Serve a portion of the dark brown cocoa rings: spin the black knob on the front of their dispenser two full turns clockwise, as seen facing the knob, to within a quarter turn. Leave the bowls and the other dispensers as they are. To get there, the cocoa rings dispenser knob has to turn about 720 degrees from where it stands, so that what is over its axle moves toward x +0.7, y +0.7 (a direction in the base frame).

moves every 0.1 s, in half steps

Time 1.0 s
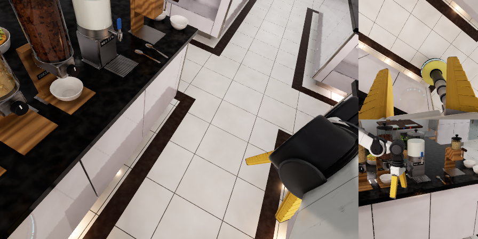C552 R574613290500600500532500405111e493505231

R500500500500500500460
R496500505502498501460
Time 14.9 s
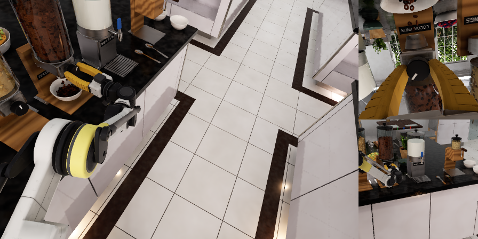C552 R417651412410500544456494411044e465593295

R498504499396498551500
R498502499396498551500
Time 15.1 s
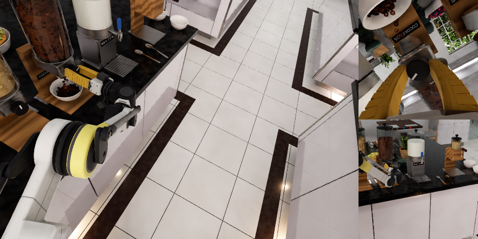C552 R417651412410500544461454420044e465593295

R496502499396500551500
R496502499398500549500
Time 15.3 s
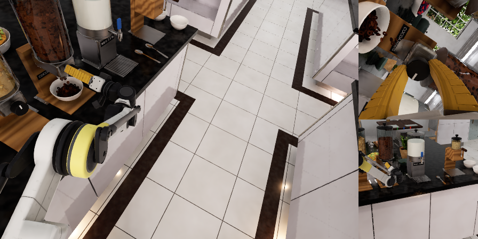C552 R417651412410500544473421445044e465593295

R496502499408500546514
R497502497442500530500
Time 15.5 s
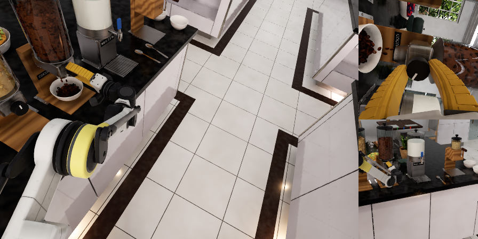C552 R417652412410500545487405473044e465593295

R497502497475498511500
hold
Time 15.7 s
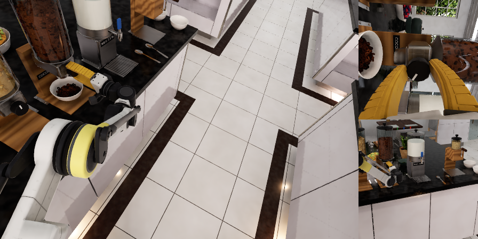C552 R417652412410500544489403477055e465593295

R498500499
hold
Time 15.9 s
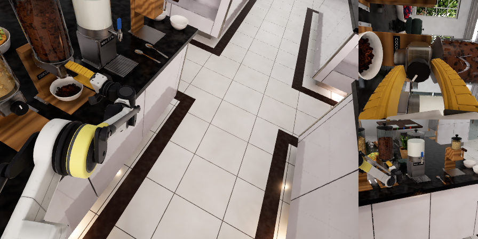C552 R417652412410500544489403477057e465593295

hold
hold
hold
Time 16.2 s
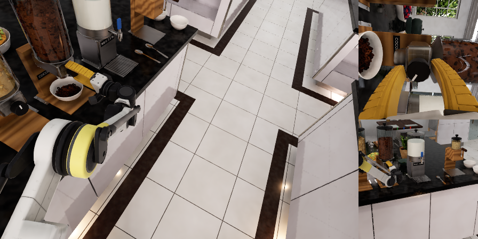C552 R417652412410500544489403477057e465593295

hold
R500500500542500480500
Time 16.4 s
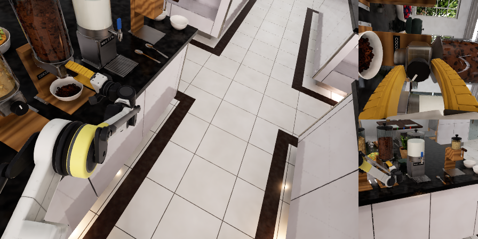C552 R417652412410500544489403477057e465593295

R500500500584500460500
R500500500599500452500
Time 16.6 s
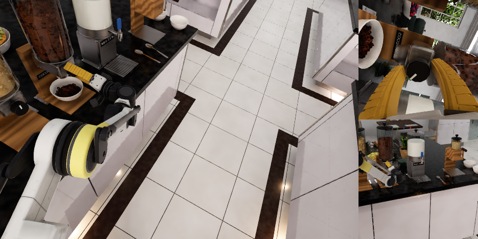C552 R417652412410500544476417450057e465593295

R500500500602500449500
R500500500602500451500
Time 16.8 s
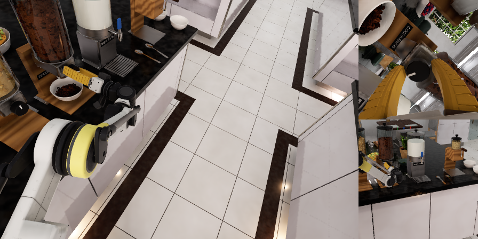C552 R417652412410500544463447424057e465593295

R500500500602500451500
R500502500602500451500
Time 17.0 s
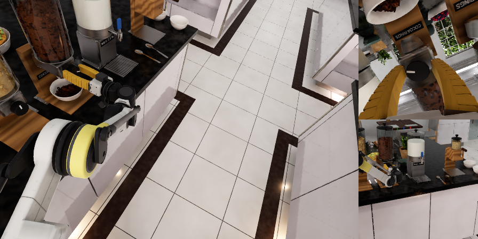C552 R417652412410500544456486411057e465593295

R500500500602500451500
R500500500602500451500
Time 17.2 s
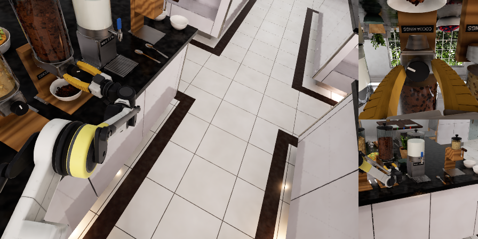C552 R417652412410500544458528414057e465593295

R500500500602500451500
R500500500600500450500
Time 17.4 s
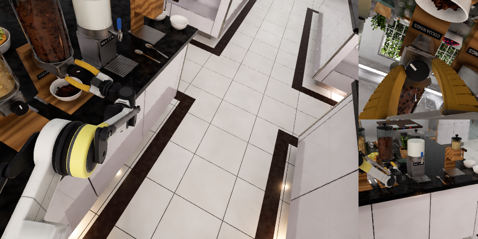C552 R417652412410500544466564431057e465593295

R500500500600500450500
R500500500602500451500
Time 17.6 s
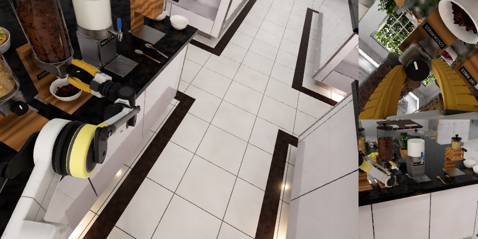C552 R417652412410500544480590460057e465593295

R500500500602500449500
R500500500602500449500
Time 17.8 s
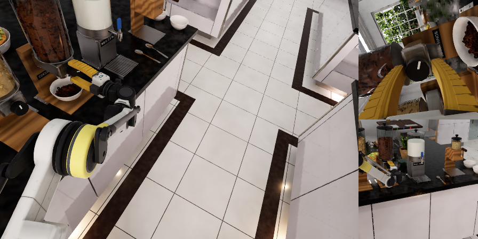C552 R417652412410500544499600497057e465593295

R500500500600500450500
R500500500600500450500
